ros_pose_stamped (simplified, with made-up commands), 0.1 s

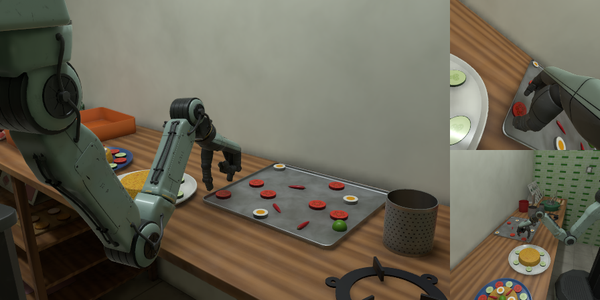R 655 16 52, 0 0 -100, 97 -26 0, 39, tips 20 15 149, 20 95 150, 8 52 90, -13 48 80. Base. Camera -354 -586 547, 82 47 -33, 49 -87 -4
pose: {position: {x: 0.6553, y: 0.0156, z: 0.0519}, orientation: {x: 0.793, y: 0.609, z: 0.003, w: 0.000}}
gripper: {position: 0.0394}
thumb: {thumb_x: 0.0199, thumb_y: 0.0152, thumb_z: 0.1489}
index: {index_x: 0.0198, index_y: 0.0947, index_z: 0.1500}
middle: {middle_x: 0.0079, middle_y: 0.0525, middle_z: 0.0900}
ring: {ring_x: -0.0133, ring_y: 0.0483, ring_z: 0.0800}
base: {forward: 0.0000, left: 0.0000, turn_left: 0.000}

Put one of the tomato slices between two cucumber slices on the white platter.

pose: {position: {x: 0.6537, y: 0.0055, z: 0.0448}, orientation: {x: 0.829, y: 0.560, z: 0.003, w: 0.001}}
gripper: {position: 0.0360}
thumb: {thumb_x: 0.0199, thumb_y: 0.0172, thumb_z: 0.1489}
index: {index_x: 0.0198, index_y: 0.0917, index_z: 0.1500}
middle: {middle_x: 0.0079, middle_y: 0.0525, middle_z: 0.0890}
ring: {ring_x: -0.0133, ring_y: 0.0483, ring_z: 0.0803}
base: {forward: 0.0002, left: 0.0000, turn_left: 0.000}
